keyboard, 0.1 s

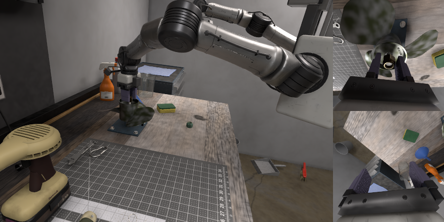R 156 59 1157, 0 100 0, -72 0 -69, 94. L -135 292 821, 0 100 0, 46 0 89, 36. Camera 438, 4 38 92, 100 -9 0

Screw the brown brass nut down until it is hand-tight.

L> q9
